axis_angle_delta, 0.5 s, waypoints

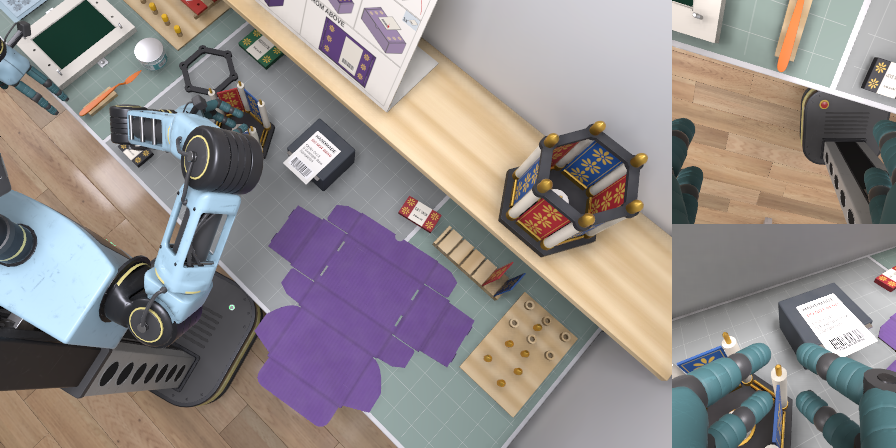R 462 -103 182, 61 -54 -58, -67 -75 -1, 16, tips 19 -16 131, 19 16 131, -19 16 131, -19 -16 131. L 326 323 189, 0 0 -100, 0 -100 0, 112, tips 19 66 131, 19 -66 131, -19 -66 131, -19 66 131. Base. Camera 121 -524 1154, 25 13 -96, 47 -88 0

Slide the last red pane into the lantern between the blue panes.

right position: 3.1 -20.1 1.3; rotation: -0.02 0.04 1.00 9.3; gripper: 1.6; thumb: 0.0 -0.1 0.0; index: 0.0 0.1 0.0; middle: 0.0 0.0 0.0; ring: 0.0 0.0 0.0
left position: 0.0 -0.1 0.0; rotation: 0.99 -0.11 0.01 0.1
base: 0.0 0.0 0.0
